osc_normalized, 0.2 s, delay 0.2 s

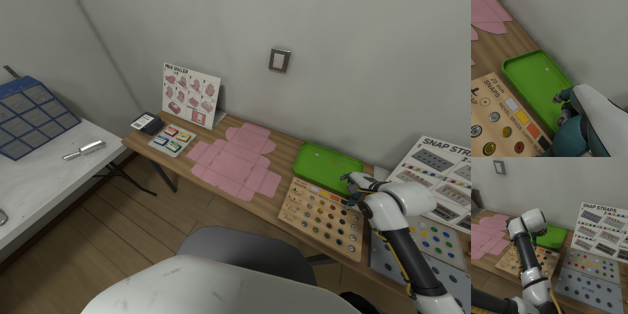R 396 -343 939, 0 1 -100, 100 0 0, 72, tips 15 -12 123, 15 105 124, 6 43 74, -10 40 66, -21 39 59. Base. Camera 67 10 1498, 58 13 -80, 20 -98 -1

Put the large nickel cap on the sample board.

done
